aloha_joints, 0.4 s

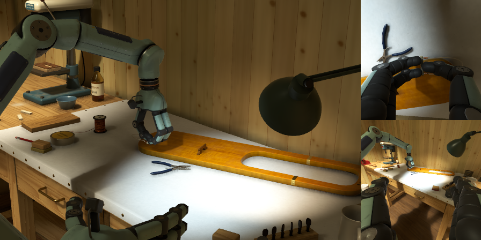R joints 12 16 -5 122 44 91 -76, 508 -109 238, 19 98 -8, 98 -19 -4, 152, tips 0 -92 177, 15 90 178, -15 90 178. L joints 56 29 23 72 -49 81 -95, 500 692 58, 5 -2 -100, -75 66 -5, 0, tips 0 14 158, 15 -8 160, -15 -8 160. Torso joints 446. Camera 604 -884 664, -1 95 -32, 100 1 1
[0.984, 0.511, 0.396, 1.254, -0.853, 1.415, -1.666, 0.00, 0.000, 0.014, 0.158, 0.015, -0.008, 0.160, -0.015, -0.008, 0.160, 0.216, 0.284, -0.085, 2.136, 0.767, 1.589, -1.333, 1.00, 0.000, -0.092, 0.177, 0.015, 0.090, 0.178, -0.015, 0.090, 0.178, 0.446]

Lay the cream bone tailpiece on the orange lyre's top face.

[0.869, 0.714, 0.319, 0.889, -0.981, 1.625, -1.797, 0.00, 0.000, 0.009, 0.155, 0.015, -0.004, 0.159, -0.015, -0.005, 0.159, 0.215, 0.285, -0.085, 2.136, 0.767, 1.588, -1.333, 1.00, 0.000, -0.092, 0.177, 0.015, 0.090, 0.178, -0.015, 0.090, 0.178, 0.446]
